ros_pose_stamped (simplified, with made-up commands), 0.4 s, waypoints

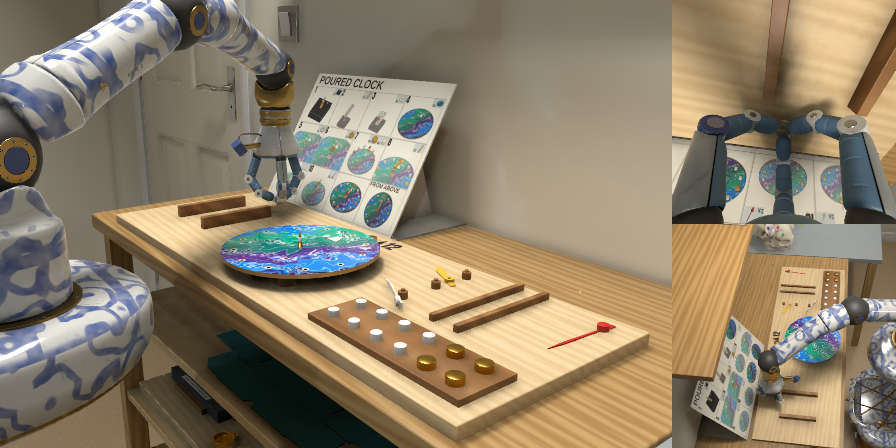R 598 300 39, -1 0 -100, 34 94 0, 15, tips 0 -16 132, 13 8 133, -14 8 132. Base. Camera -52 -783 355, 57 78 -28, 81 -59 -1
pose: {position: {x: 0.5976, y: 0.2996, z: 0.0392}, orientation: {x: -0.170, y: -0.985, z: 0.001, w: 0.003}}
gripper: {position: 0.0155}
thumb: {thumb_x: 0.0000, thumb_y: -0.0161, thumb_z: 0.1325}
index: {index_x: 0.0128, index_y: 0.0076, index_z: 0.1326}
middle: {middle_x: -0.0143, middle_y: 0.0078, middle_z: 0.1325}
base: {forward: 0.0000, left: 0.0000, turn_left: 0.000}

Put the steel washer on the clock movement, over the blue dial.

pose: {position: {x: 0.5696, y: 0.2364, z: 0.0830}, orientation: {x: -0.179, y: -0.984, z: 0.001, w: 0.003}}
gripper: {position: 0.0007}
thumb: {thumb_x: 0.0000, thumb_y: -0.0127, thumb_z: 0.1303}
index: {index_x: 0.0079, index_y: 0.0048, index_z: 0.1293}
middle: {middle_x: -0.0091, middle_y: 0.0052, middle_z: 0.1292}
base: {forward: 0.0000, left: 0.0001, turn_left: 0.000}
